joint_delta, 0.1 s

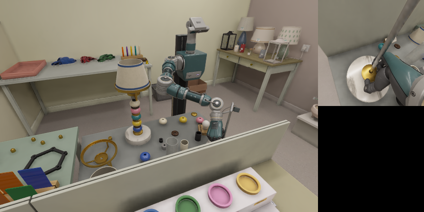R joints 84 31 -94 77 45 -70 115, 726 -127 47, 28 26 -92, 64 -77 -3, 32, tips 17 15 113, 16 79 112, 6 45 63, -10 43 56, -22 41 51. Torso joints 528. Base. Camera 1196 -613 659, -82 25 -52, 30 95 -1

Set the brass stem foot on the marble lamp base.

R502501502501502497497499t500499502i500501502m500500500r500500500l501499501 B500500500
